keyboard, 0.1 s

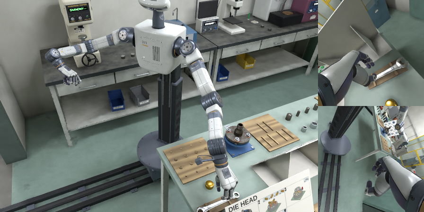R -570 889 1362, -5 97 -25, 98 1 -18, 22, tips 16 21 107, 17 72 108, 7 44 74, -10 40 66, -22 39 60. L 275 1000 647, 0 100 1, -41 -1 91, 25, tips 15 -28 123, 23 -68 125, 6 -68 124, -10 -40 65, -21 -39 59. Base. Camera 1906, 0 61 79, 100 1 0

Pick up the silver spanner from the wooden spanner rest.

L> z7
